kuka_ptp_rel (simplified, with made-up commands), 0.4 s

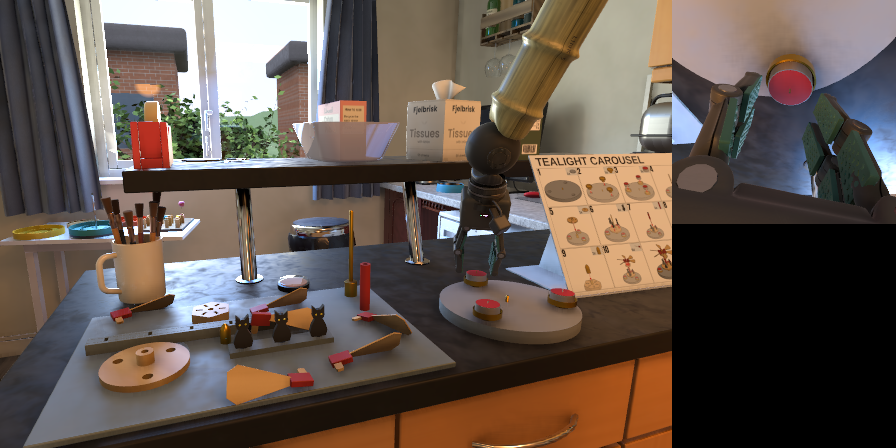R joints 154 37 -32 113 103 21 -80, 530 -726 70, 11 -33 -94, 96 26 2, 51. Torso joints 710. Base. Camera 390 101 311, 47 -86 -21, -88 -48 0

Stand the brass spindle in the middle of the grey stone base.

PTP_REL {A1 6.86, A2 0.19, A3 3.90, A4 -0.26, A5 11.51, A6 9.58, A7 -1.47}
